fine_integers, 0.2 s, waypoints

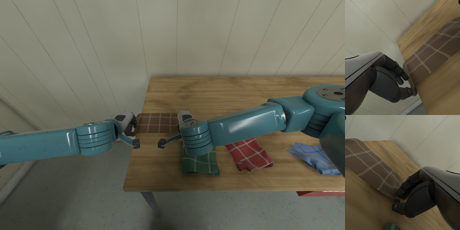R 533 -40 822, 26 0 -97, 97 0 26, 19, tips 15 30 124, 21 63 125, 4 63 125. L 533 166 821, 26 0 -97, -97 0 -26, 19, tips 15 -30 125, 21 -63 125, 4 -63 125. Base. Head 0 45. Camera 211 0 1226, 71 0 -71, 0 -100 0
53266,-4010,82181,20842,20842,2744,1885,1511,2956,12437,2106,6340,12528,418,6342,12545,53253,16556,82072,-20842,20853,-2743,1861,1500,-2977,12454,2118,-6349,12542,421,-6329,12525,0,0,0,-4,7844

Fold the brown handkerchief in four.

52995,-4009,82308,20943,20937,2574,2451,1533,2853,12423,2109,6745,12531,418,6642,12545,52568,16561,82143,-20846,20852,-2736,2464,1509,-2636,12446,2120,-6661,12541,421,-6735,12531,16,40,4,-56,7861
